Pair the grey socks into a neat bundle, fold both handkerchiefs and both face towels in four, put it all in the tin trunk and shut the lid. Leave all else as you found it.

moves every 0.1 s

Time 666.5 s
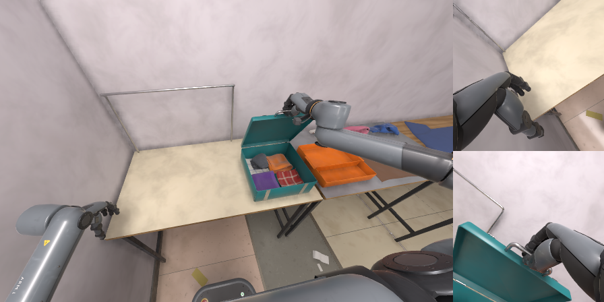C545 R566587393490584554485446583000t517542622i524551623m506549623r487551621e623553273 L389652304504598480518479404080t517502623i528406625m506405624r483406621e406612203 E490545

R506510471496500499500
R505511471496500499500r500496498
R505512472497500499500
R505513474497500500500
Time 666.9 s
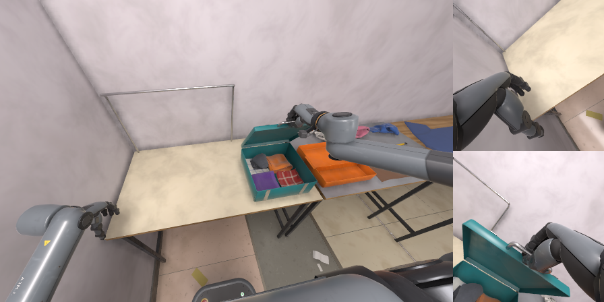C545 R569593382491586550484450585000t517542622i524551623m506549623r487550621e624544265 L389653304504598479518479404080t517502623i528406625m506405624r483406621e406611203 E490545

R504513476497500500500e501485486
R502508483r500497499e500494492
R501502492e499498498
hold
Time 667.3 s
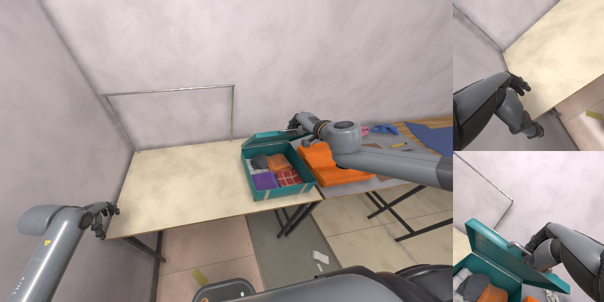C545 R569597377491587548484452586000t517542622i524551623m506549624r487551621e625541261 L389653304504598480518479404080t517502623i528406625m506405624r483406621e406612203 E490545

Rr500496498
hold
R501504491499500500500
R503512481498500499500
